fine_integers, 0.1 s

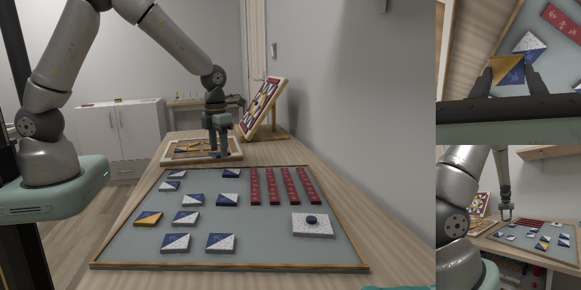R 524 64 80, 0 0 -100, 46 -89 0, 51. Base. Camera 502 -781 337, 2 96 -27, 100 -4 -7
52370,6378,8012,30479,7460,21,5094,0,0,0

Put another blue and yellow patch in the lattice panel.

51790,9464,8012,29801,9829,26,4894,-5,15,0
